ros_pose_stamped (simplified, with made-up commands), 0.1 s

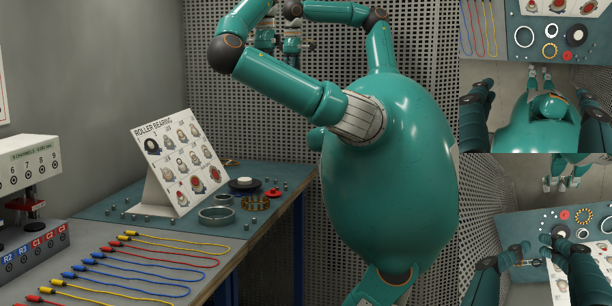R 325 -297 364, 1 -1 -100, 6 100 -1, 12, tips 0 -16 143, 12 13 145, -12 13 145. L 297 67 400, 0 0 -100, 0 -100 0, 126, tips 0 75 145, 12 -74 147, -12 -74 147. Base. Camera -199 1539 577, 37 -90 -24, -93 -38 -3
right_pose: {position: {x: 0.3246, y: -0.2973, z: 0.3644}, orientation: {x: 0.031, y: 0.999, z: -0.003, w: 0.005}}
right_gripper: {position: 0.0120}
right_thumb: {thumb_x: 0.0000, thumb_y: -0.0159, thumb_z: 0.1435}
right_index: {index_x: 0.0115, index_y: 0.0132, index_z: 0.1452}
right_middle: {middle_x: -0.0115, middle_y: 0.0132, middle_z: 0.1452}
left_pose: {position: {x: 0.2973, y: 0.0671, z: 0.4004}, orientation: {x: 1.000, y: 0.001, z: 0.000, w: 0.001}}
left_gripper: {position: 0.1261}
left_thumb: {thumb_x: 0.0000, thumb_y: 0.0751, thumb_z: 0.1454}
left_index: {index_x: 0.0115, index_y: -0.0741, index_z: 0.1465}
left_middle: {middle_x: -0.0115, middle_y: -0.0741, middle_z: 0.1465}
base: {forward: 0.0000, left: 0.0000, turn_left: 0.000}

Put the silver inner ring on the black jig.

right_pose: {position: {x: 0.3243, y: -0.2968, z: 0.3649}, orientation: {x: 0.031, y: 0.999, z: -0.005, w: 0.005}}
right_gripper: {position: 0.0193}
right_thumb: {thumb_x: 0.0000, thumb_y: -0.0187, thumb_z: 0.1449}
right_index: {index_x: 0.0115, index_y: 0.0177, index_z: 0.1472}
right_middle: {middle_x: -0.0115, middle_y: 0.0177, middle_z: 0.1472}
left_pose: {position: {x: 0.2970, y: 0.0676, z: 0.4006}, orientation: {x: 1.000, y: 0.001, z: 0.001, w: 0.001}}
base: {forward: 0.0021, left: 0.0197, turn_left: -0.124}
